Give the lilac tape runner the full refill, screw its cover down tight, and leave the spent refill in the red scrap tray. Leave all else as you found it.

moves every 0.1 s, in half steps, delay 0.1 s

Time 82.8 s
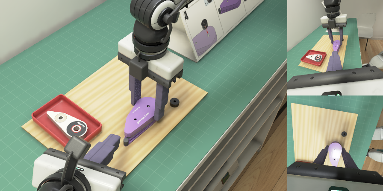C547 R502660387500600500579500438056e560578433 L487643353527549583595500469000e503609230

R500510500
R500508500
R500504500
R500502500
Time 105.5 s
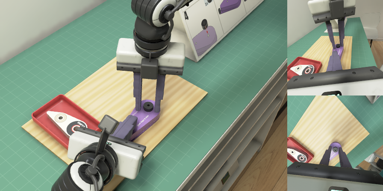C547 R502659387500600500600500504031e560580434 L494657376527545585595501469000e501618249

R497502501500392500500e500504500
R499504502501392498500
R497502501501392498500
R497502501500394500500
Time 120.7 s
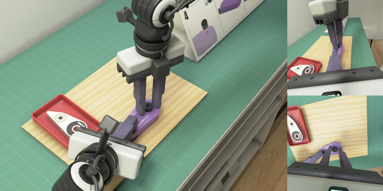C547 R502660387500600500578500562031e560582434 L494657376527545585595501469000e501618249

R496504502500392500500
R495502504500392500500
R496502502500392500500
R497504501500392500500
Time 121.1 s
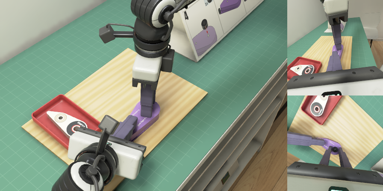C547 R502660388500600500506500600031e560583435 L494657376527545585595501469000e501618249

R497502501500410500500e500500500
R497502501500452500500
hold
hold
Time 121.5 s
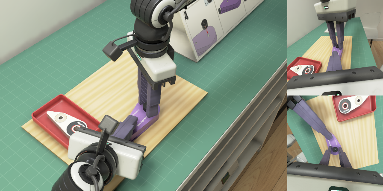C547 R502660388500600500455500590031e560584435 L494657376527545585595501469000e501618249

R497502501500500500469
hold
hold
hold
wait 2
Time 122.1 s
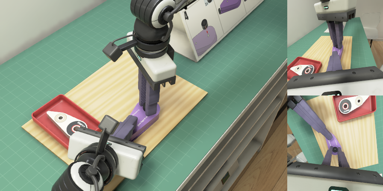C547 R502660388500600500455500589021e560584434 L494657376527545585595501469000e501618249

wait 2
R499504502500546500500
R499504502500592500500
R499502502500606500500
R499502502498608499500e501488498
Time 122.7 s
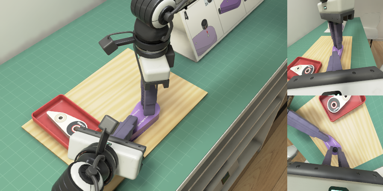C547 R502660388500600500489500599021e560584434 L494657376527545585595501469000e501618249

R499502502499608502500
R500502500500608500500
R497502501498608499500
R497502501500608500500
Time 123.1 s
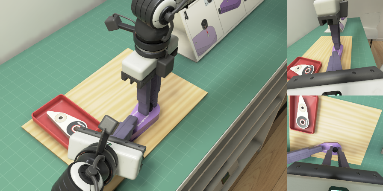C547 R502660388500600500566500575021e560582434 L494657376527545585595501469000e501618249

R497502501500608500500e501488498
R497502501499608502500
R497502501500608500500
R497502501500608500500
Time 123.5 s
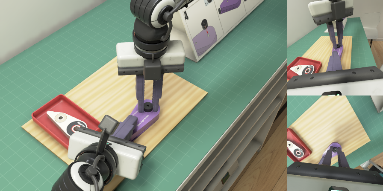C547 R502660388500600500600500502021e560580434 L494657376527545585595501469000e501618249

R497502501499608502500e500486496
R497502501500608500500
R497502501500608500500
R497502501500608500500
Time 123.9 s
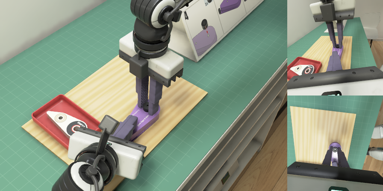C547 R502660388500600500569500428021e560578433 L494657376527545585595501469000e501618249

R497502501500608500500
R497502501500608500500e500486496
R497502501500608500500
R497502501500610500500
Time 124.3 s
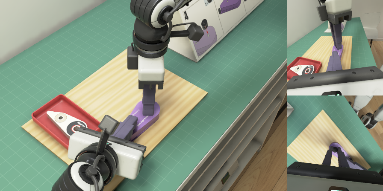C547 R502660388500600500493500400021e560576432 L494657376527545585595501469000e501618249

R497502501500610500500
R497502501500610500500e500486496
R497502501500610500500
R499502502500604500500
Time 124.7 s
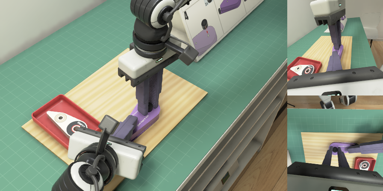C547 R502660387500600500422500438021e560574431 L494657376527545585595501469000e501618249

R497502501500486500500
hold
hold
hold
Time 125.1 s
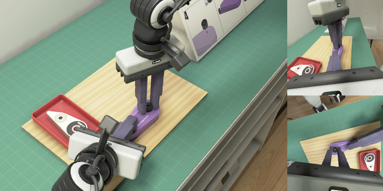C547 R502660387500600500413500450021e560574431 L494657376527545585595501469000e501618249

hold
R499502502500542500500e500490496
R499502502500584500500
R499502502500598500500
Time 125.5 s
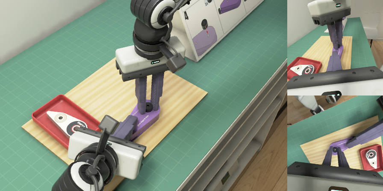C547 R502660387500600500408500461020e560573431 L494657376527545585595501469000e501618249

R499502502498600499500
R499502502498602499500
R499502502500594500500e500482493
R499502502500560500500
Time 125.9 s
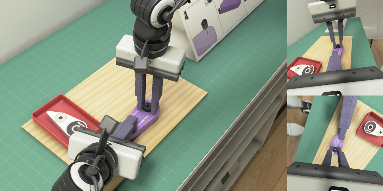C547 R502660387500600499409500542021e560571430 L494657376527545585595501469000e501618249

R497502501
hold
hold
R497502501500502500515
hold
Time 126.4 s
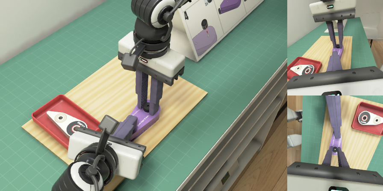C547 R502660387500600500418500557021e560569430 L494657376527545585595501469000e501618249

hold
hold
R499492502 L503522495
R499472502 L503506495
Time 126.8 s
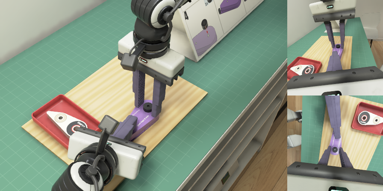C547 R502660387500600500418500558036e560569430 L494657376527545585595501469000e501618249

R501452503 L502486494
R507438504 L498462489
R521428509 L491448470
R537424517 L484450447
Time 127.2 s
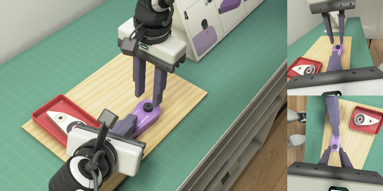C547 R502650388500600499418500558036e563566430 L494653375527548584595500469000e500614248

R548424521501500498534 L478452431
R553426525 L475450424
R548436521 L476448423500502500540
R535454516e537488509 L475446424500502500540
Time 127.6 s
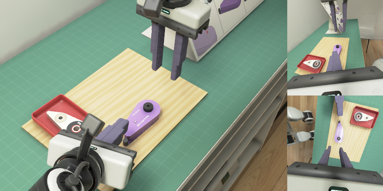C547 R512633392499600500418500558036e575561435 L489642361527548583595500469000e501608235

R520476510e519492503 L474444426500500500540
R507492504e507496500 L477446428499500497540
L481454440498502499540
L486468460500502500536
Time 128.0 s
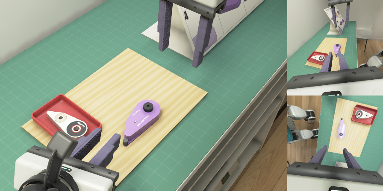C547 R517626395500600500418500558070e580560436 L484629344527548583595500469034e505603224

L492482478
L497494491
hold
R500500500
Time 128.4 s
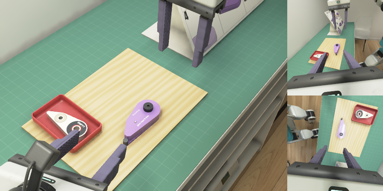C547 R517626395500600500418500558070e580559436 L482624338527548583595500469070e506601220

hold
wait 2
R503498499
hold
hold
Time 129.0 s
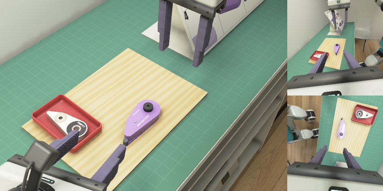C547 R518625395500600500418500558070e580559436 L482624338527548583595500469070e506601220

hold
hold
hold
hold
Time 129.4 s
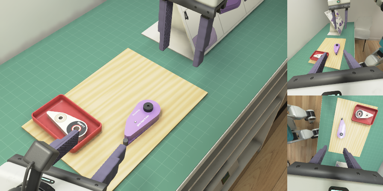C547 R518625395500600500418500558070e580559436 L482624338527548583595500469070e506601220

hold
hold
hold
hold
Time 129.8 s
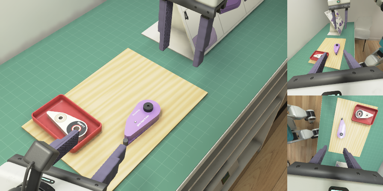C547 R518625395500600500418500558070e580559436 L482624338527548583595500469070e506601220

done
